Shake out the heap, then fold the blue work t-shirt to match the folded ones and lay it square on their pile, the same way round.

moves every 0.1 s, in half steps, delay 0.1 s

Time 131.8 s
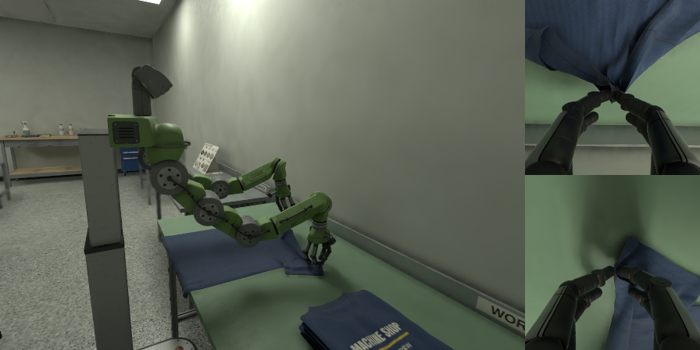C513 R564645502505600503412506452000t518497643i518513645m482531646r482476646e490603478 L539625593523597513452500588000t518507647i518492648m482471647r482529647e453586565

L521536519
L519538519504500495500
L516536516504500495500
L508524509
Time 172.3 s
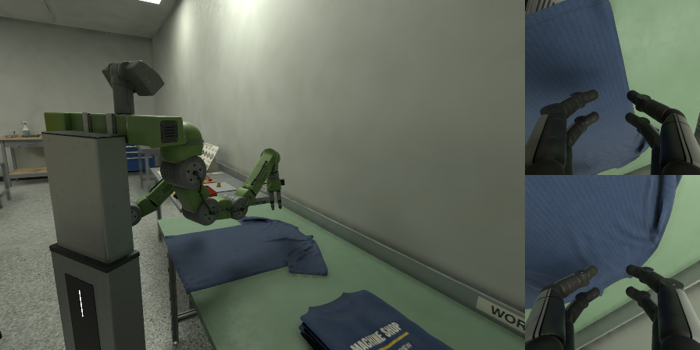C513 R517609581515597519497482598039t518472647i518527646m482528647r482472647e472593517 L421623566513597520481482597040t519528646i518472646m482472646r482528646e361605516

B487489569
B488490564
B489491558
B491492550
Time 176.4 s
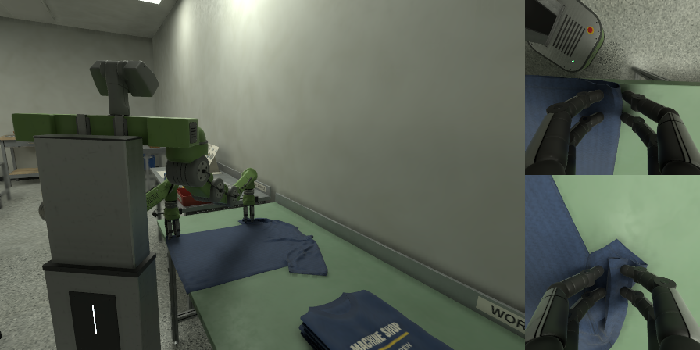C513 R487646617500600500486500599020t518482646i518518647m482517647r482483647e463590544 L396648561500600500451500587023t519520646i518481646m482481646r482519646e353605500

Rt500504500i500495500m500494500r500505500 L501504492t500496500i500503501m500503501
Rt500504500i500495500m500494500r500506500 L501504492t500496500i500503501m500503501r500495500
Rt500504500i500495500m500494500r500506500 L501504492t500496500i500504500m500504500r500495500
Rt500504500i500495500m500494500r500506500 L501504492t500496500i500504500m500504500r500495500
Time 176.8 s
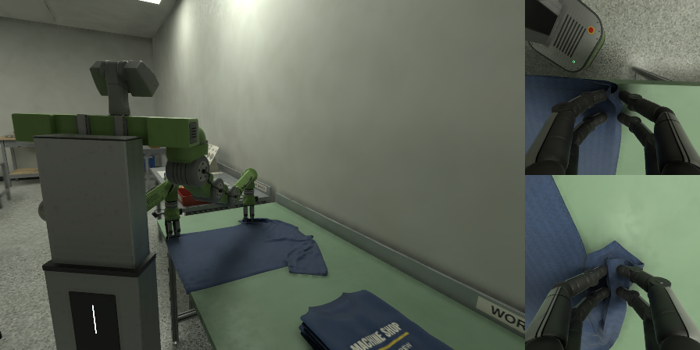C513 R487646617500600500486500599009t518487646i518512647m482511647r482489647e463590544 L396648560500600500451500587012t519514646i518486646m482486646r482514647e353605499

Rt500504501i500495500m500494500r500506500 L500504494t500496500i500503501m500503501r500495500
Rt500504500i500494500m500493499r500506499 L500504494t500496500i500503501m500503501r500495500
Rt500505500i500494500m500492499r500508499 L501504492t500496500i500503501m500503501r500495500
Rt500506499i500494499m500495498 Lt500496500i500504500m500504500r500495500
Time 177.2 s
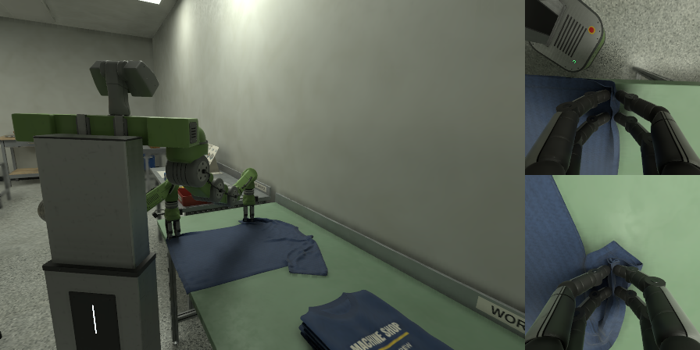C513 R487646617500600500486500599001t518490647i518508648m482509649r482491648e463590544 L397648559500600500451500587003t519510646i518491646m482490646r482509647e353605499

Rt500506499i500493499r500504498 Lt500495500i500504500m500504500r500494499
Rt500503498i500496498m500493497r500506497 Lt500495500i500505500m500505500r500493499
Rt500516492i500477488m500474487r500525487 Lt500494500m500506500r500498499
Rt500528482i500461472m500458471r500541472 Lt500492497i500510496m500510496r500488495
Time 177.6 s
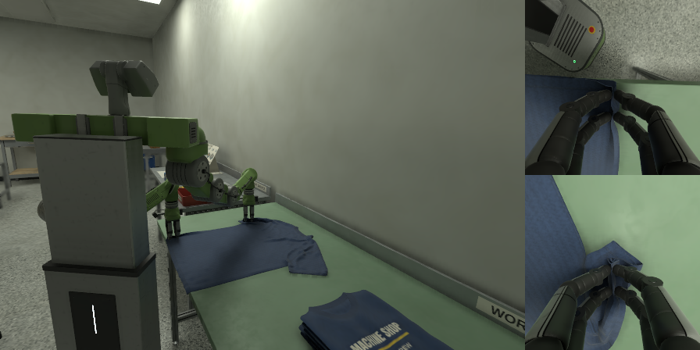C513 R487646617500600500486500599000t518491647i518507648m482509648r482492648e463590544 L397648559500600500451500587000t519508648i518491648m482492648r482509648e353605499

Rt500537474i500452458m500448456r500551457 Lt500477487i500530482m500530482r500468481
Rt500536474 Lt500466476i500544466m500544466r500453464
L497506497t500463473i500548460m500547460r500450458
hold
Ri500452459
Lt499465474
R498500499
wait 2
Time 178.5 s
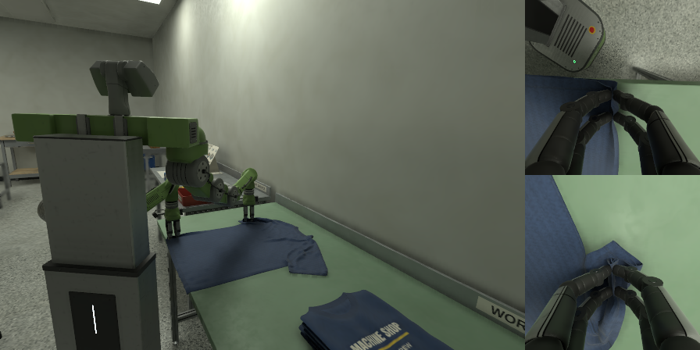C513 R487646617500600500486500599000t518492647i518507647m482509648r482493648e463589544 L397648559500600500451500587000t519506647i518492647m482492647r482508647e353605498

hold
R499486502502504501500 L497504497
R498472506504508499500 L497502497
R499466510507510498500 L497500497
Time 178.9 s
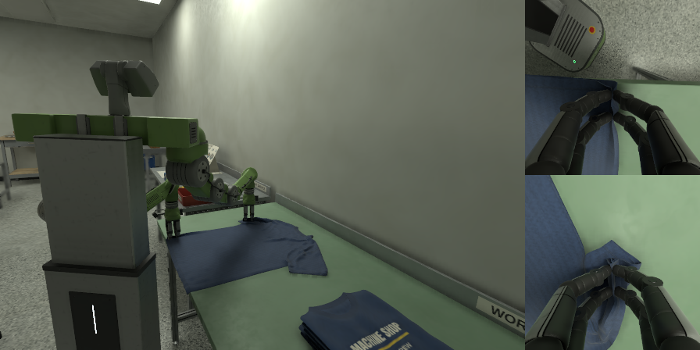C513 R487644618501600502489498599000t518492647i518507647m482509648r482493648e463589544 L397648559500600500451500587000t519506647i518492647m482492647r482508647e353605498

R498468512509510499500 L495496496499500502500
R499474516511514499500 L497494495
R498482520511516499500 L499494496
R499492523513516500500 L499494497
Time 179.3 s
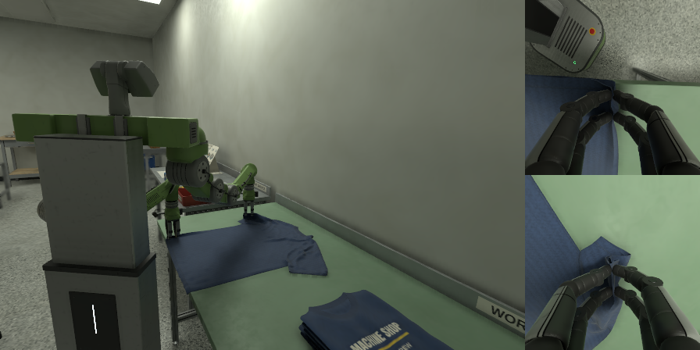C513 R487639622502600509499491600000t518492647i518507647m482509648r482493648e463588544 L397647559499600500451500587000t519506647i518492647m482492647r482508647e353604498

R500500525513516498500 L498494499
R502504526513516498500 L498494499
R502506528513514498500
R502512526511512499500 L497496497
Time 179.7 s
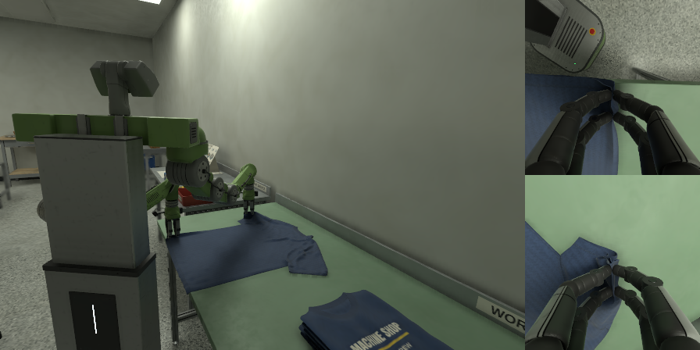C513 R488640629504598517510482598000t518492647i518507647m482509648r482493648e462588545 L397646559499600500451500587000t519506647i518492647m482492647r482508647e353604499

R503514522511510499500
R502510513
R499502502503502499500
hold
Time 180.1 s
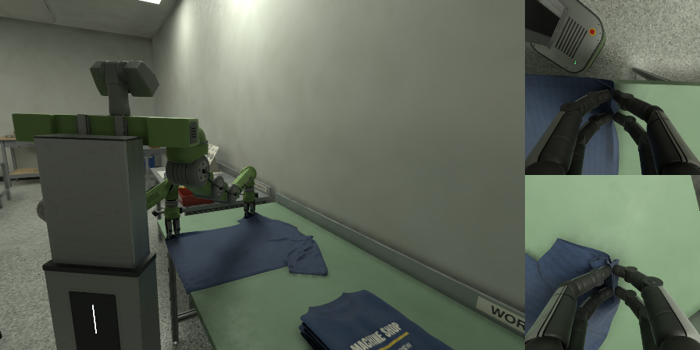C513 R489642632505598521515478596000t518492647i518507647m482509648r482493648e462588545 L397646559499600500451500587000t519506647i518492647m482492647r482508647e353604498

hold
hold
hold
R500476494501492498500 L501486498501500498500
R504452489501484498500 L502472494503500497500
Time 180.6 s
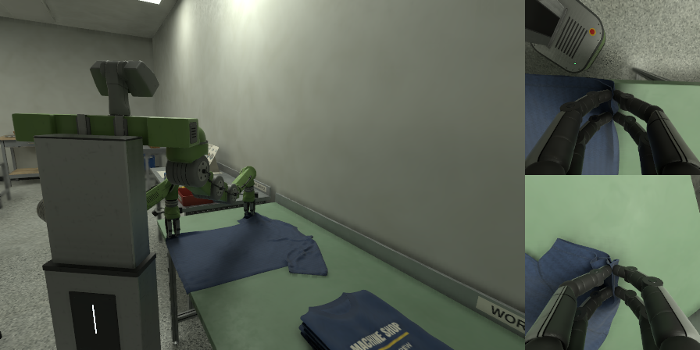C513 R489641632506597522512478597000t518492647i518507647m482509648r482493648e462588545 L397645559500600500451500587000t519506647i518492647m482492647r482508647e353603498

R505442485501480496500 L501468490506502495500
R506444481501480496500 L502470488506502495500
R510446476499478497500 L504472487505500497500
R512448475499478497500 L506472487505500497500
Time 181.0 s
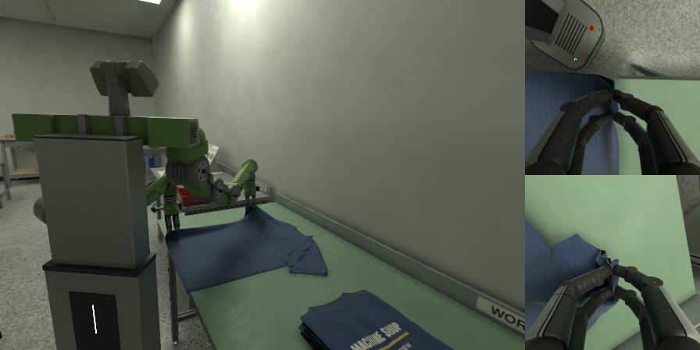C513 R490629628504597523497477597000t518492647i518507647m482509648r482493648e464588543 L398638557503600504452498588000t519506647i518492647m482492647r482508647e352601496

R513454471499480497500 L507474485503500497500
R515458465499480497500 L506476481503500497500
R519462460499482497500 L507478477505500497500
R522466459499482497500 L509480478504500499500
